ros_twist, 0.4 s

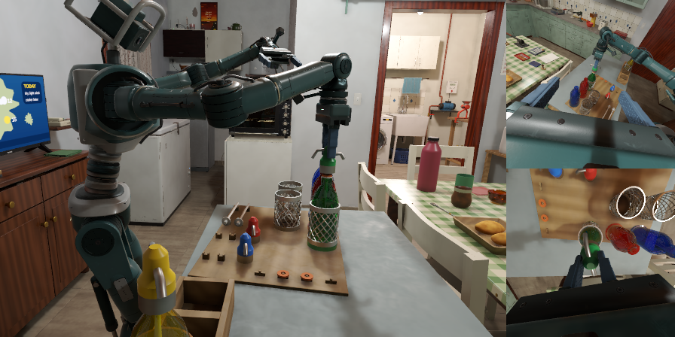R 526 -436 263, 0 0 -100, 23 97 0, 27. L 596 -9 500, -4 -93 -37, -100 4 0, 110. Base. Camera 37 -1167 421, 35 91 -23, 93 -36 2

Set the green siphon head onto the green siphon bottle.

right_twist: {linear: {x: -0.001, y: 0.000, z: -0.041}, angular: {x: 0.00, y: 0.00, z: 0.00}}
right_gripper: {position: 0.016}
left_twist: {linear: {x: 0.000, y: 0.000, z: 0.000}, angular: {x: 0.00, y: 0.00, z: 0.00}}
left_gripper: {position: 0.110}
cmd_vel: {linear: {x: 0.000, y: 0.000}, angular: {z: 0.000}}
